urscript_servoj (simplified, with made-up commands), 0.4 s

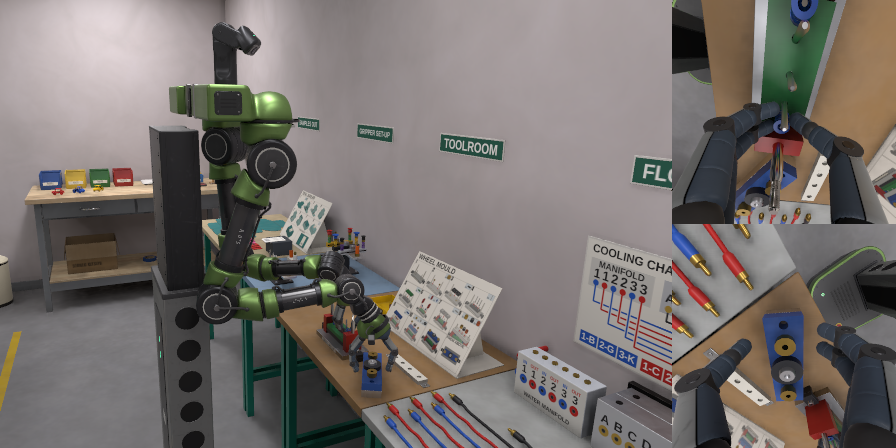R joints 14 -27 125 -11 -59 -162, 344 -304 939, 0 0 -100, -87 49 0, 73, tips 0 -46 145, 12 44 147, -12 44 147. L joints -46 -2 102 -30 -74 -128, 403 -40 925, -1 0 -100, 100 6 -1, 12, tips 0 14 145, 12 -13 145, -12 -17 147. Torso joints 762. Base. Camera -322 -1433 1660, 42 87 -24, 90 -43 2
right: servoj([0.2404, -0.4749, 2.1843, -0.1954, -1.0333, -2.8307])
right: rq_move(108)
right: set_thumb([0.000, -0.046, 0.145])
right: set_index([0.012, 0.044, 0.147])
right: set_middle([-0.012, 0.044, 0.147])
left: servoj([-0.8075, -0.0409, 1.7838, -0.5311, -1.2909, -2.2419])
left: rq_move(230)
left: set_thumb([0.000, 0.014, 0.145])
left: set_index([0.012, -0.013, 0.145])
left: set_middle([-0.012, -0.017, 0.147])
set_torso([0.762])
set_base([0.000, 0.000, 0.0000])

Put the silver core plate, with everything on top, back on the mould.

right: servoj([0.2405, -0.4750, 2.1847, -0.1945, -1.0338, -2.8316])
right: rq_move(107)
right: set_thumb([0.000, -0.046, 0.146])
right: set_index([0.012, 0.045, 0.147])
right: set_middle([-0.012, 0.045, 0.147])
left: servoj([-0.8064, -0.0313, 1.8681, -0.5172, -1.3718, -2.2946])
left: rq_move(136)
left: set_thumb([0.000, 0.041, 0.145])
left: set_index([0.012, -0.041, 0.146])
left: set_middle([-0.012, -0.042, 0.147])
set_base([0.000, 0.000, 0.0001])
